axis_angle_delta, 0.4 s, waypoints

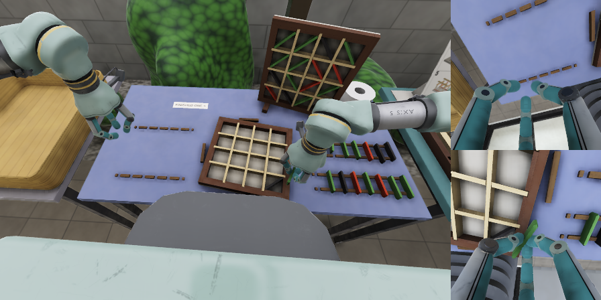R 366 -184 70, 1 1 -100, -42 -91 -1, 2, tips 0 -11 147, 5 6 145, -5 6 145. L 414 327 175, 0 0 -100, 21 -98 0, 21, tips 0 18 147, 17 -9 147, -16 -9 147. Base. Camera 95 5 599, 54 4 -84, 7 -100 0

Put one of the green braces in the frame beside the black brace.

right position: -0.9 10.0 -0.9; rotation: 0.03 -0.03 -1.00 25.2; gripper: 3.0; thumb: 0.0 2.8 -1.8; index: -2.8 -2.0 -2.7; middle: 2.7 -1.9 -2.5
left position: 0.0 0.1 0.0; gripper: 2.1; index: 0.0 0.0 0.0; middle: 0.0 0.0 0.0
base: 0.0 0.0 0.0
